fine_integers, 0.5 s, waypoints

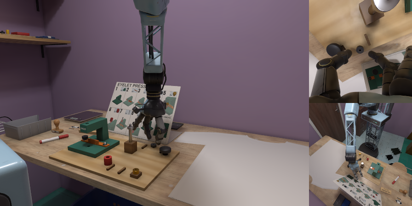R 795 340 62, 0 0 -100, 26 97 0, 47, tips 0 -37 176, 30 124 157, 0 33 178, -30 124 157. Base. Camera 140 -244 405, 73 65 -21, 66 -75 0
79507,33979,6194,-4077,-31134,-41,4734,0,-3714,17612,3034,12423,15721,0,3349,17842,-3034,12446,15698,0,0,0

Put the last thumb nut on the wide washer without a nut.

79594,33892,3700,-4122,-31148,-23,2770,0,-2691,17619,3034,12461,15685,0,2242,17840,-3034,12409,15732,-14,1,0
